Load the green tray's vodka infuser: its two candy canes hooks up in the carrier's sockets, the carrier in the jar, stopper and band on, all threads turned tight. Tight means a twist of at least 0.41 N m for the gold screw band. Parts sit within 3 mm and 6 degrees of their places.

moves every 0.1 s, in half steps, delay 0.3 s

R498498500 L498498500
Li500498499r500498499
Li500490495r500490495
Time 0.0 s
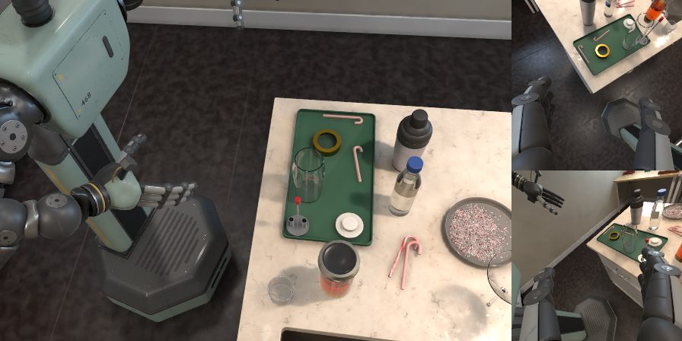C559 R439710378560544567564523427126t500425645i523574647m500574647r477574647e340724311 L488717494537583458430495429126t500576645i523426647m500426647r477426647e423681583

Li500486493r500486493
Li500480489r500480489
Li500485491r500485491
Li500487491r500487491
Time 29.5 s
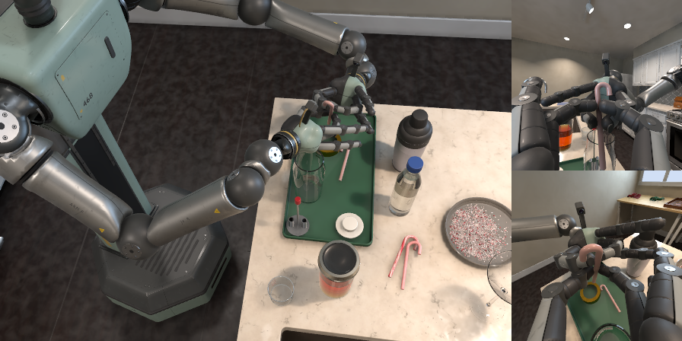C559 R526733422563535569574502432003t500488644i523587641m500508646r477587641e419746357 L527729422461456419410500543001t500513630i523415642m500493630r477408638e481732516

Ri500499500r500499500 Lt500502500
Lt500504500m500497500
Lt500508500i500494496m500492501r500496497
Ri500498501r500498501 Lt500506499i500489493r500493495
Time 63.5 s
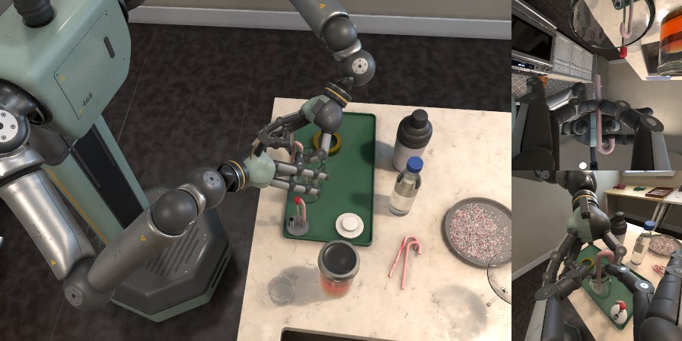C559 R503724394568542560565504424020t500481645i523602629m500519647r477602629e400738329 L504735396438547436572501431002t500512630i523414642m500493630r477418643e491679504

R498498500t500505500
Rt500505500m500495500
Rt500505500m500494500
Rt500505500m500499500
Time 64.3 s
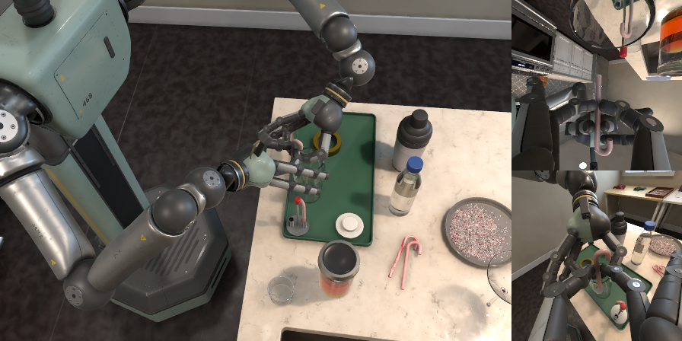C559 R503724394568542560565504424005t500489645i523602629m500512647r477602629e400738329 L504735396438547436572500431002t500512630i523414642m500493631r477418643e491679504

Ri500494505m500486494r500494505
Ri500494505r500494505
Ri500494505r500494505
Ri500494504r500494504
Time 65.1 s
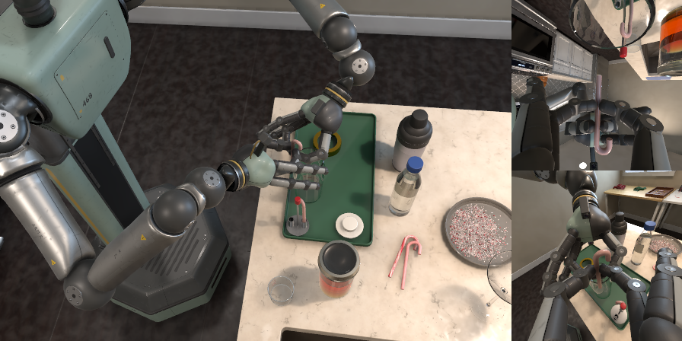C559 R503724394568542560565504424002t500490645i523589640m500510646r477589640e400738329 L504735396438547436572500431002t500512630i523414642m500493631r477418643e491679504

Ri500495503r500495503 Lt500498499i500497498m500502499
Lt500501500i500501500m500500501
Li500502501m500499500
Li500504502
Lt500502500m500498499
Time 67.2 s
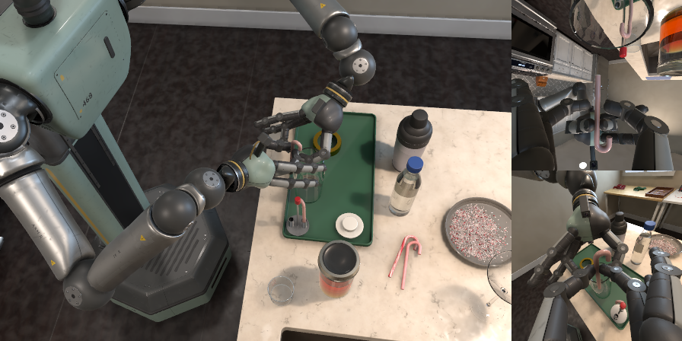C559 R502724393568542560565504424002t500490645i523582644m500510646r477582644e399739328 L505734397438547436572500431015t500518629i523400632m500485631r477397629e491679504

R475570482498540499500 L513484575525458494500t500495497i500498498m500509496r500502502
R477580489498546499500 L505492587527450493500t500500501i500496497m500500501r500500499e462462604
R481582488497548497500 L505494592525446494500t500498499m500503499e454468604
R484574487499546496500 L505496587521448495500t500501502m500496503r500498498
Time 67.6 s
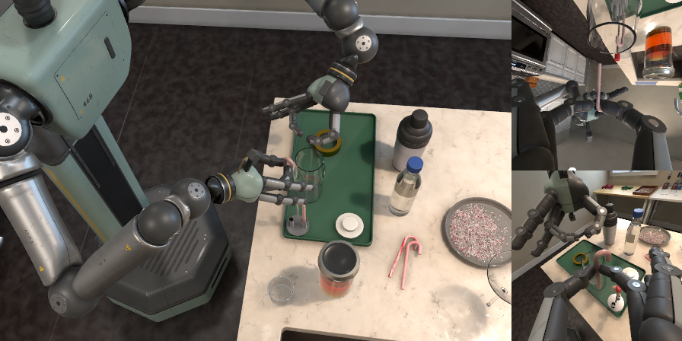C559 R497735387578542546550504413002t500490645i523582644m500510646r477582644e386748328 L510731408452555432583506445006t500514628i523401633m500490629r477398630e488673518

R488568486500542498500 L507498587519446495500r500498498
R496556491500534500500 L507498585516446496500
R503546495500526500500 L507496585513444495500r500496496
R505532497500518498500 L505498585511444495500m500499500r500496496
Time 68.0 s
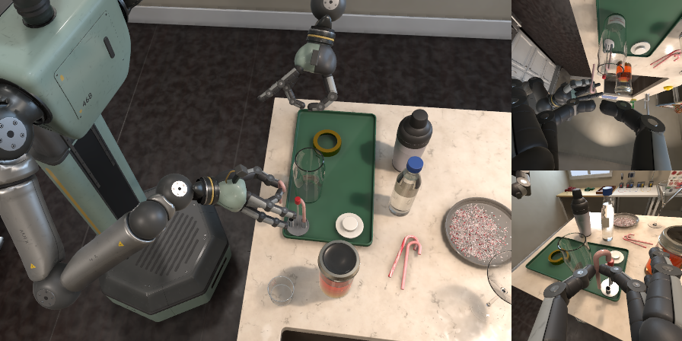C559 R494750384589541521522502402002t500490645i523582644m500510646r477582644e374759335 L512730426479567429597508479005t500513629i523398630m500490630r477401632e479669537

R505520497500510498500 L504498583507444494500
R503508497 L505498577504446493500e450526556
L504498567502452493500
L501496543501464496500
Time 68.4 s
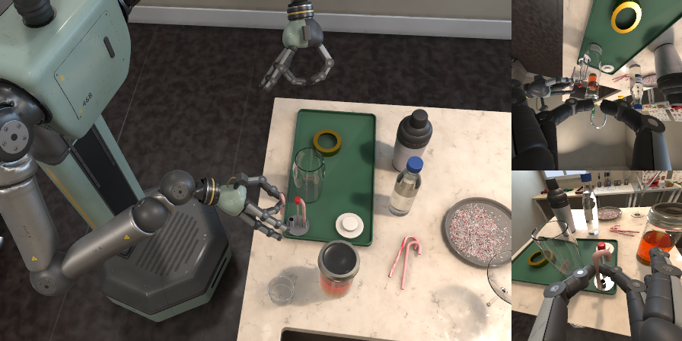C559 R495760382591541505504502400002t500490645i523582644m500510646r477582644e365768346 L515730447516573434596504528008t500514629i523397629m500488631r477401632e464675560

L499498521500476498500
L500498506500488498500
hold
hold
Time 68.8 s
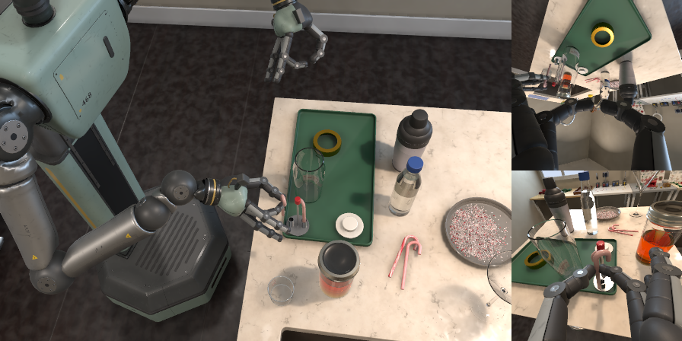C559 R495760382591541504504502400002t500490645i523582644m500510646r477582644e365768346 L517730458537573442584501554008t500514629i523397629m500488631r477401633e457680567

L496498499
hold
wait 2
L495498497
R495498497
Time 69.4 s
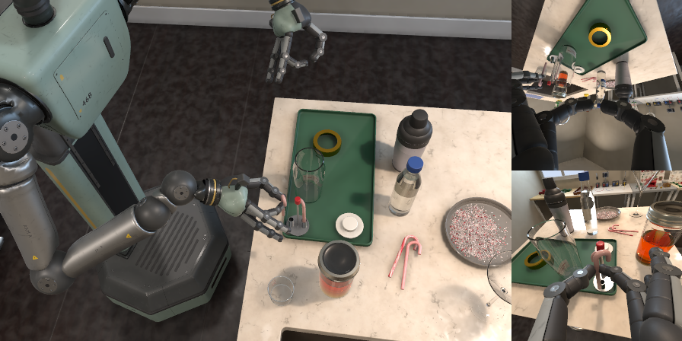C559 R495760382591541505504502400002t500490645i523582644m500510646r477582644e365768346 L517730458538573442584500555008t500514629i523397629m500488631r477401633e457680567

hold
R498498499
hold
R500500500
R504500499498500499500
R507500496
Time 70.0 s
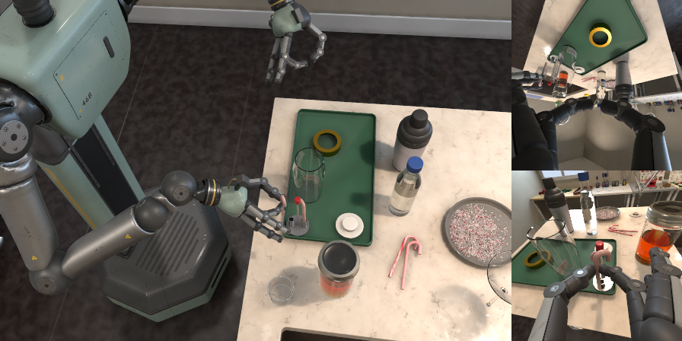C559 R495760382591541504504502400002t500490645i523582644m500510646r477582644e365768346 L517730458538573442584500555008t500514629i523397629m500488631r477401633e457680567

R507500496
R507500496
R507500496498500499500
R505500497
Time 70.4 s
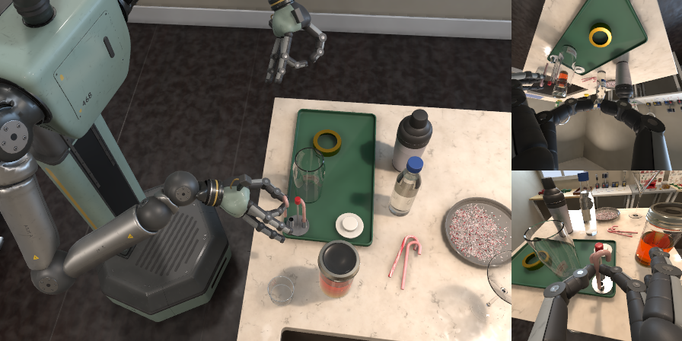C559 R497760382591540504504501400002t500490645i523582644m500510646r477582644e366768346 L517730458538573442584500555008t500514629i523397629m500488631r477401633e457680567

R505502497
R505502497500500498500
R501506498
R498508499
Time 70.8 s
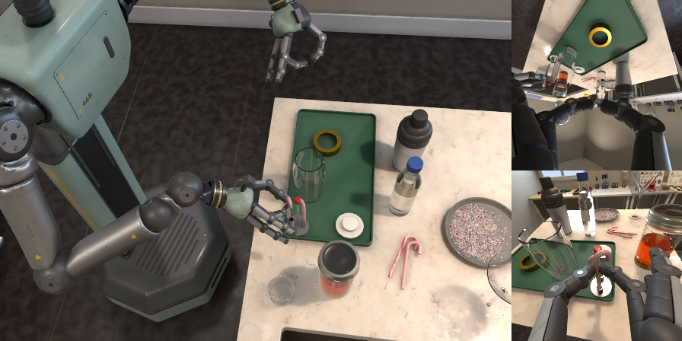C559 R499761381592540504504500400002t500490645i523582644m500510646r477582644e367768346 L517730458538573442584500555008t500514629i523397629m500488631r477401633e457680567

R496510499
R496508499e499498494
R498508499
R498508499
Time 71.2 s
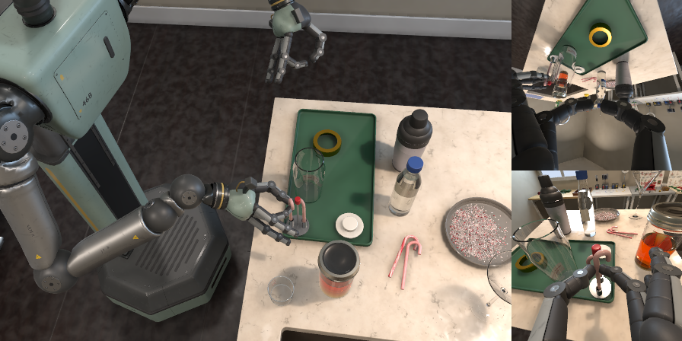C559 R500763381592539504504500400002t500490645i523582644m500510646r477582644e367769347 L517730458538573442584500555008t500514629i523397629m500488631r477401633e457680567

R498510500t500508496m500487495
R498510500
R496510499
R496508499
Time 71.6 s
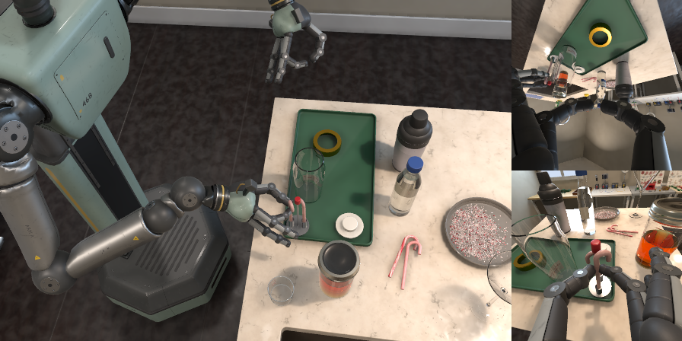C559 R500765381592539504504500400002t500490644i523582644m500510646r477582644e366769346 L517730458538573442584500555008t500514629i523397629m500488631r477401633e457680567

R498508499
R498508499
R498510499
R498510499
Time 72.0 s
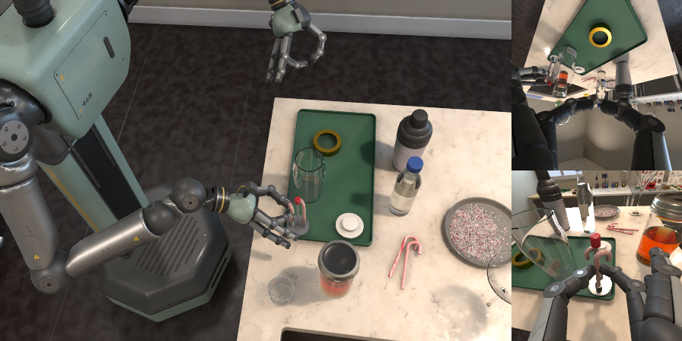C559 R500767381592539503504500400002t500490644i523582644m500510647r477582644e365769347 L517730458538573442584500555008t500514629i523397629m500488631r477401633e457680567

R496510501
R496506501
hold
hold
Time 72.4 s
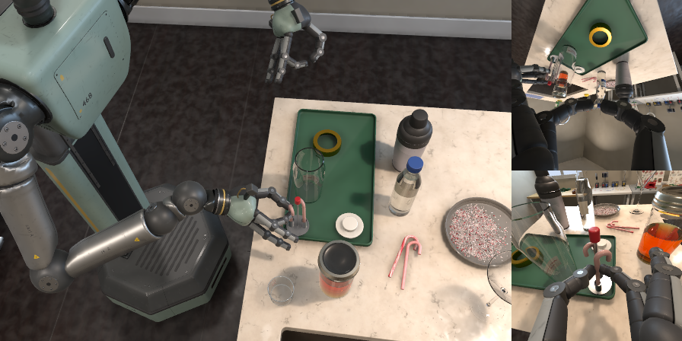C559 R500770381592539503504500400002t500490644i523582644m500510647r477582644e364769347 L517730458538573442584500555008t500514629i523397629m500488631r477401633e457680567

Lt500502502m500498502
R498498499 Lt500515512m500485512
Lt500536518m500462518
Lt500552514m500449513
Lt500547505m500455504
Lt500531498m500472498
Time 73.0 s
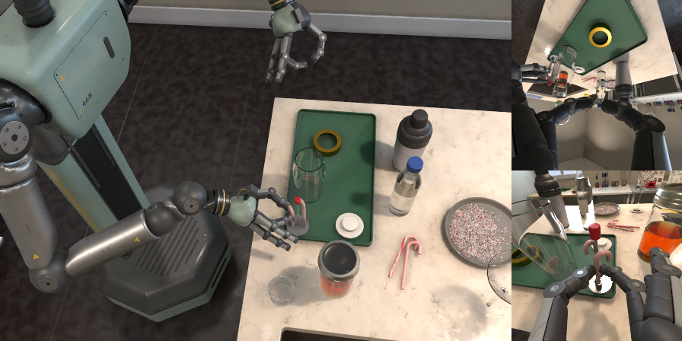C559 R500770381592539504504500400002t500490644i523582644m500510647r477582644e364769347 L517730458538573442584500555024t500521637i523397629m500479639r477401633e457680567

Lt500516496
hold
Lm500499499
Rt500504498m500493497 Lt500498499m500503499
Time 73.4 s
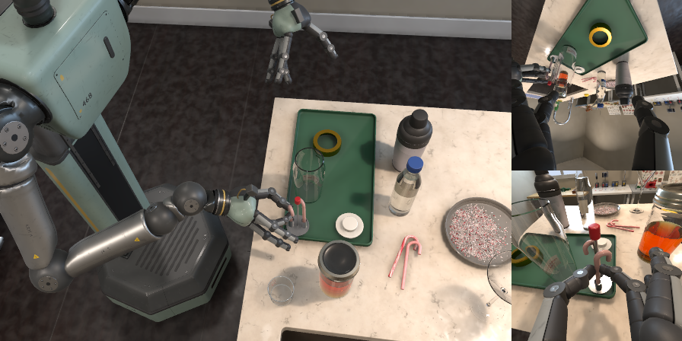C559 R500770381592539503504500400002t500490644i523582644m500510647r477582644e364769347 L517730458538573442584500555125t500571647i523397629m500428648r477401633e457680567

Rt500500499m500499500 Lt500494500m500507500
Rt500499500m500501500 L498496499t500491500m500509500
Lt500490500m500510500
Rt500499500m500501500 Lt500491500m500510500
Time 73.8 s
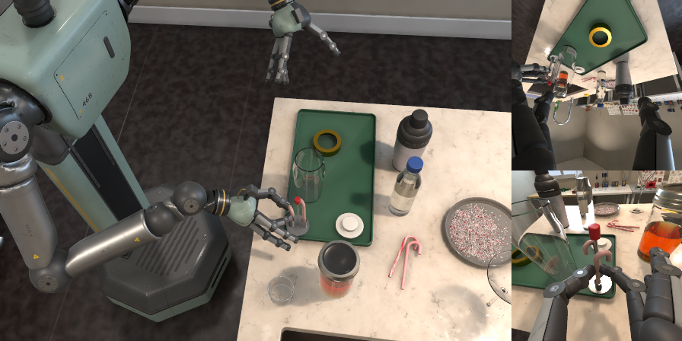C559 R500770381592539503504500400003t500489644i523582644m500510647r477582644e364769347 L517730458538573442584500555126t500573645i523397629m500429647r477401633e457680567

Lt500492499m500510499
Rt500495500i500501499m500505499r500501499 Lt500494499m500511499
Rt500491500i500510493m500508499r500510493 Lt500494500m500511500
Ri500513492r500513492 Lt500493500m500511500
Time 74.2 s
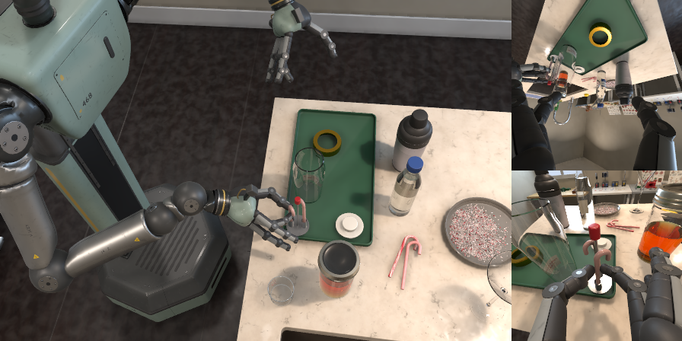C559 R500770381592539503504500400006t500488644i523582644m500512647r477582644e364769347 L517730458538573442584500555103t500562646i523397629m500441647r477401633e457680567

Rt500494500i500513491m500505500r500513491 Lt500492500m500511500
Ri500511492r500511492 Lt500492500m500511500
Ri500505496r500505496 Lt500491500m500511500
Lt500491500m500512500
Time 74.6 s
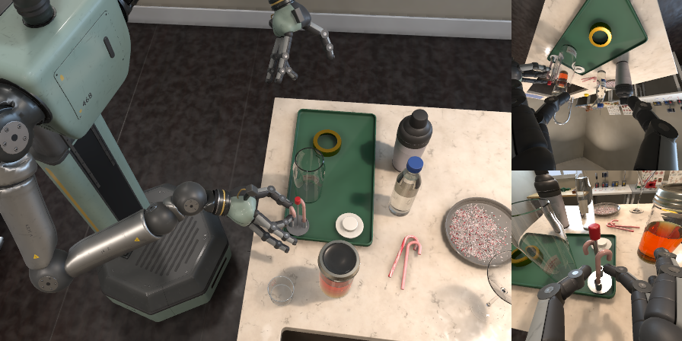C559 R500770381592539503504500400021t500481644i523593637m500519646r477593637e364769347 L517730458538573442584500555082t500555645i523397629m500455646r477401633e457680567

Ri500504496r500504496 Lt500491500m500512500
Lt500491500m500512500
Ri500503497r500503497 Lt500491500m500505500
Lt500490500m500505500
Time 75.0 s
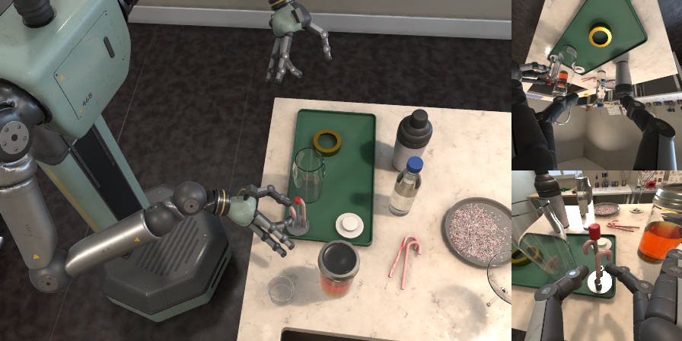C559 R500770381592539503504500400024t500479644i523600632m500521646r477600632e364769347 L517730458538573442584500555060t500545645i523397629m500468647r477401633e457680567

Lt500489500m500503500
Lt500488500m500503500
Ri500504496r500504496 Lt500497500r500496497
Lt500491497i500503502m500515495r500498498
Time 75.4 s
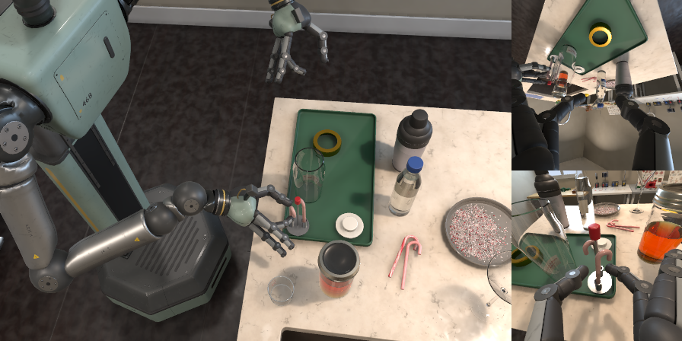C559 R500770381592539503504500400024t500479644i523599632m500521646r477599632e364769347 L517730458538573442584500555043t500537645i523397629m500476647r477401633e457680567

Lt500497499i500500499m500501500r500497497
Lt500495500i500499499m500497501
Lt500491498i500501501m500509497r500501501
Lt500501501i500499500m500497501r500499499
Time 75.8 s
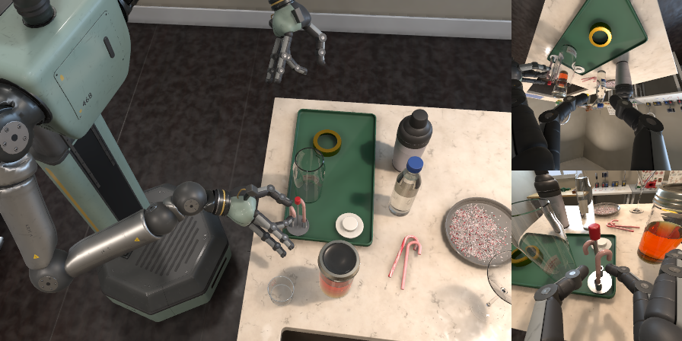C559 R500770381592539503504500400024t500479644i523600632m500521646r477600632e364769347 L517730458538573442584500555023t500526644i523399631m500485645r477400631e457680567

R498496499 Lt500501501m500497501
L496496499t500501501m500492502
hold
R494498500 L498498499503504497500t500499500
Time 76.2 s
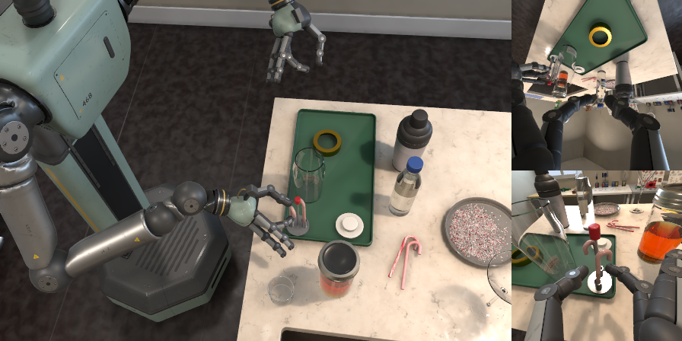C559 R500770381592539504504500400024t500479644i523600632m500521646r477600632e364769347 L517730458538573442584500555019t500522644i523398629m500485645r477399630e457680567

R488496501 L498498499510512491500
R473490499498498500500 L496496493519524485500
R454480497494496501500 L495492487529538476500
R451474494478488501500e475474459 L493486481536550470500
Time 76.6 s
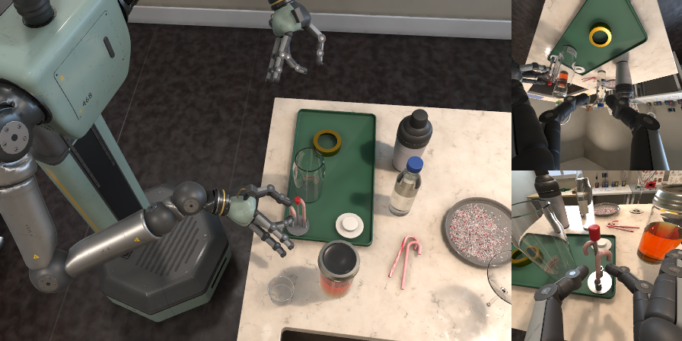C559 R499770381592539504504500400024t500479644i523600632m500521646r477600632e363769347 L517729458537573443585498553025t500523645i523397629m500479646r477398629e458679566

R465476490455476503500e497460441 L494482477537556468500e527444458
R480478486439466505500 L495482472540558469500
R490478486433462504500 L495484470540560471500
R496474484433458504500 L494484468536562472500
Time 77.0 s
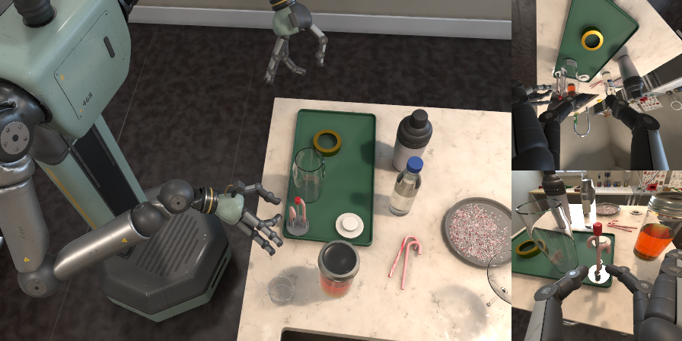C559 R491765380591541505511487401024t500479644i523600632m500521646r477600632e359764339 L516728455534579449594472521025t500522645i523397629m500479646r477398629e462670560

R496474484435456502500 L493484465537564474500
R494474483435458502500 L490488461535564475500e518442434
R494474483436458502500 L490490459533564477500
R493472481438456501500 L491490457534566479500
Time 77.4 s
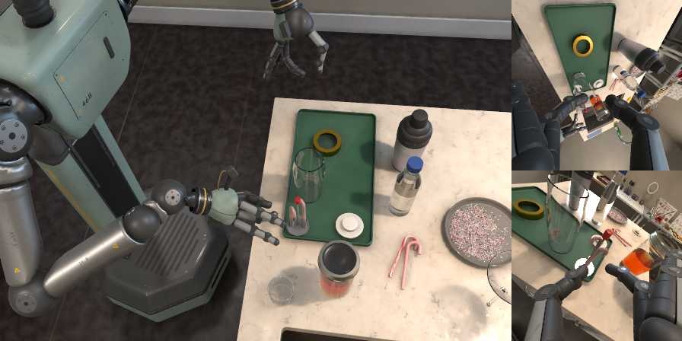C559 R489761378588546508534448422024t500479644i523600632m500521646r477600632e364756329 L516725450531585456586456474025t500522645i523397629m500479646r477398629e466661551

R496472483438454501500 L490494453534568481500
R496472483438452501500 L492494451533568483500
R496474484440452499500 L492494451529568484500e506458416
R496470484439450497500 L491496447530570486500e500460411
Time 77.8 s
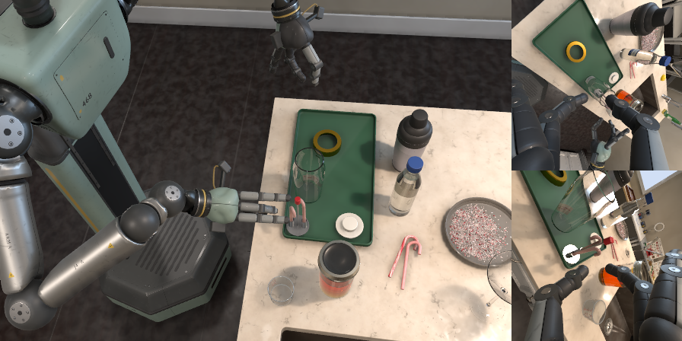C559 R488756374585552512553421470024t500479644i523600632m500521646r477600632e370744320 L514723441526590465553457427025t500522645i523397629m500479646r477398629e470650536

R494470485442450498500 L488496445528570487500e499466407
R496470483441448496500 L489498441526570489500e496472404
R498472484443448496500 L490498436527570491500
R496474484445446495500 L487500433525570494500
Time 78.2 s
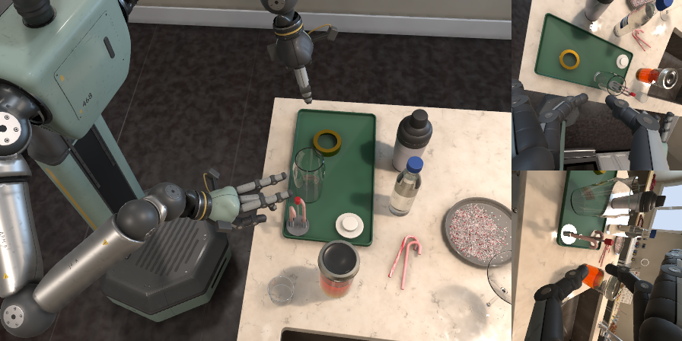C559 R488749370579559517551421535024t500479644i523600632m500521646r477600632e376731313 L512722428520595476496477403025t500522645i523397629m500479646r477398629e471638513

R496472484445446493500 L489500431524568496500
R496472484445444493500 L488504427522568499500
R497472486447444493500 L487508423520566499500
R497472486451444492500 L486518421518564499500
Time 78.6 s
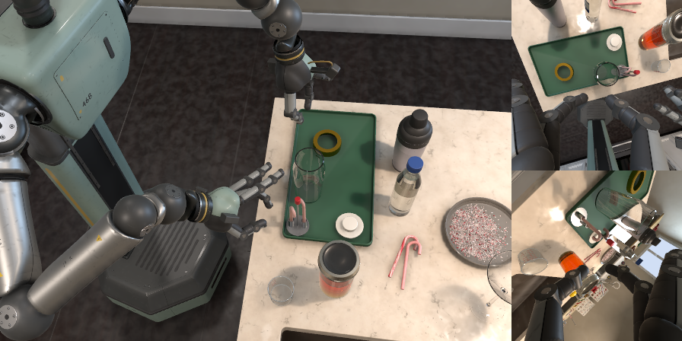C559 R487744366574564521524446581024t500479644i523600632m500521646r477600632e378723310 L510723414515598486445496416025t500522645i523397629m500479646r477398629e468634490

R496476491454448491500e506458490 L488530420517560502500
R498480492461454491500e503452489 L489548424515556502500
R499488496472468495500 L490566436511548503500
R499494502485482498500 L493578454507536502500
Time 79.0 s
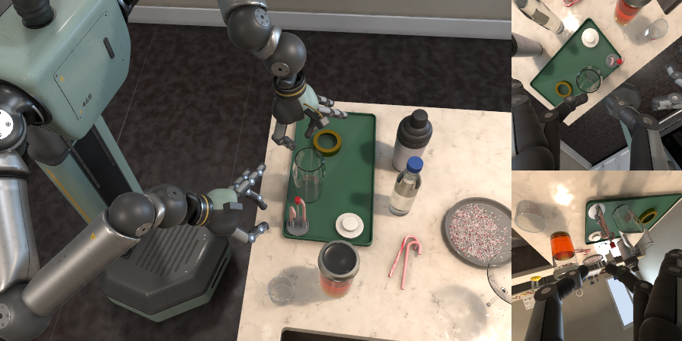C559 R486738363568569525484482597024t500479644i523600632m500521646r477600632e380715308 L508726396510599495412507453025t500522645i523397629m500479646r477398629e462637465

L495580470504524501500
L497562486502514501500
L497538497
L498516500
